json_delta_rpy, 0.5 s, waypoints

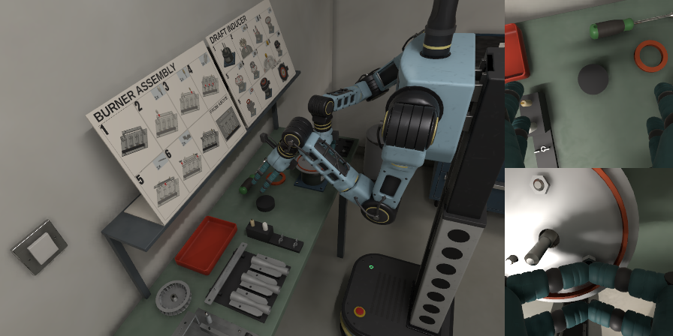R 343 -58 89, -8 0 -100, 1 -100 0, 0, tips 19 -6 107, 19 6 107, -19 5 108, -19 -7 108. L 447 186 185, 48 -12 -87, -25 -97 0, 112, tips 19 66 131, 19 -66 131, -19 -66 131, -19 66 132. Base. Camera 49 920 876, 42 -66 -62, -89 -44 -13

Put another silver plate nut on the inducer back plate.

{"right": {"position": {"x": 10.9, "y": -17.2, "z": -1.8}, "rotation": {"roll": -0.3, "pitch": 0.1, "yaw": 58.4}, "grip": 0.11, "thumb": {"thumb_x": 0.0, "thumb_y": -8.2, "thumb_z": 2.0}, "index": {"index_x": 0.0, "index_y": 9.2, "index_z": 2.6}, "middle": {"middle_x": 0.0, "middle_y": 8.0, "middle_z": 1.0}, "ring": {"ring_x": 0.0, "ring_y": -6.0, "ring_z": 1.0}}, "left": {"position": {"x": 0.2, "y": -0.1, "z": -0.1}, "rotation": {"roll": 0.1, "pitch": 0.0, "yaw": 0.0}, "thumb": {"thumb_x": 0.0, "thumb_y": -0.4, "thumb_z": -0.2}, "index": {"index_x": 0.0, "index_y": -0.4, "index_z": -0.2}, "middle": {"middle_x": 0.0, "middle_y": 0.1, "middle_z": 0.0}, "ring": {"ring_x": 0.0, "ring_y": -0.3, "ring_z": -0.1}}}
